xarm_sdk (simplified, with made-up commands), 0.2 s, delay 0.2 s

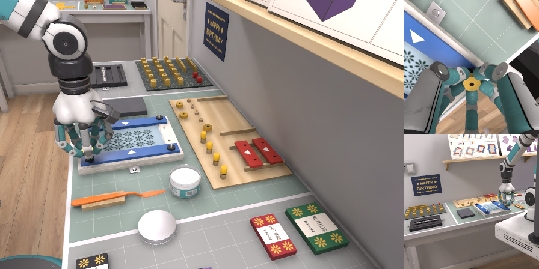R 352 -85 51, 0 0 -100, -87 50 0, 21, tips 0 -18 146, 17 -6 146, 11 15 145, -11 15 146, -17 -6 146. Base. Camera 230 -668 462, 51 66 -55, 81 -58 6
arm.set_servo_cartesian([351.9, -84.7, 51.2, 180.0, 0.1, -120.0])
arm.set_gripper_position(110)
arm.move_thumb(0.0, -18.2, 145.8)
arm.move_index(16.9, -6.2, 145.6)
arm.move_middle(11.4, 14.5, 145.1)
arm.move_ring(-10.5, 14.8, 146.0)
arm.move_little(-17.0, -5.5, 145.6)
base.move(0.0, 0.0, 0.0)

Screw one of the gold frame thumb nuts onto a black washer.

arm.set_servo_cartesian([353.5, -85.1, 47.0, 179.9, 0.1, -120.0])
arm.set_gripper_position(29)
arm.move_thumb(0.0, -8.7, 140.6)
arm.move_index(3.0, -1.2, 138.6)
arm.move_middle(2.4, 5.5, 139.1)
arm.move_ring(-1.5, 1.8, 138.0)
arm.move_little(-3.9, -3.5, 139.6)
